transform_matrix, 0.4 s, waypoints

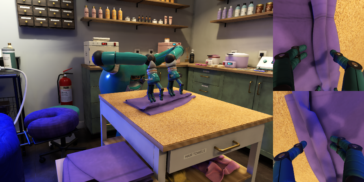R 612 -290 821, 34 -8 -94, -92 20 -35, 63, tips 0 -41 145, 12 39 147, -12 39 147. L 603 -71 820, 34 -7 -94, 92 -20 35, 62, tips 0 40 146, 12 -39 147, -12 -39 147. Base. Camera 1267 -1100 1102, -70 68 -22, 70 72 1
right matrix: -0.213 -0.915 0.342 0.612 -0.977 0.198 -0.077 -0.290 0.003 -0.351 -0.937 0.821; gripper: 0.063; thumb: 0.000 -0.041 0.145; index: 0.012 0.039 0.147; middle: -0.012 0.039 0.147
left matrix: 0.209 0.918 0.338 0.603 0.978 -0.196 -0.071 -0.071 0.001 0.345 -0.939 0.820; gripper: 0.062; thumb: 0.000 0.040 0.146; index: 0.012 -0.039 0.147; middle: -0.012 -0.039 0.147
base: 0.000 0.000 0.000

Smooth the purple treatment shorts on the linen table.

right matrix: -0.213 -0.915 0.342 0.612 -0.977 0.198 -0.077 -0.290 0.003 -0.351 -0.936 0.814
left matrix: 0.209 0.918 0.338 0.603 0.978 -0.196 -0.072 -0.071 0.000 0.346 -0.938 0.813; gripper: 0.063; thumb: 0.000 0.041 0.146; index: 0.012 -0.040 0.147
